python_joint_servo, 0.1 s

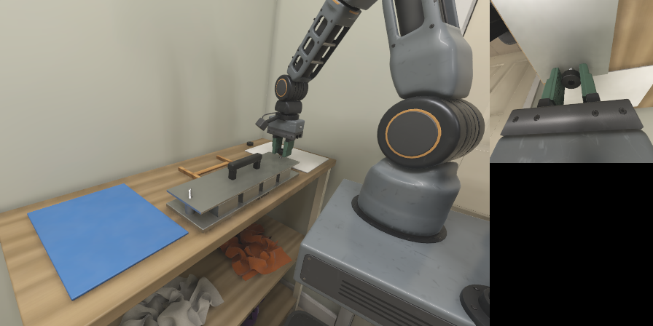R joints 26 17 127 0 35 -109, 378 -154 933, 1 0 -100, 99 -12 1, 27. Torso joints 523. Base. Camera 110 482 1164, 49 -78 -38, -83 -56 7
arm.servo_j([0.449, 0.305, 2.223, -0.003, 0.607, -1.901])
arm.gripper.move(0.027)
torso.move(0.523)
base.move(0.000, 0.000, 0.000)

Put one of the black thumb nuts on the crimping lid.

arm.servo_j([0.449, 0.321, 2.224, -0.003, 0.590, -1.901])
arm.gripper.move(0.021)
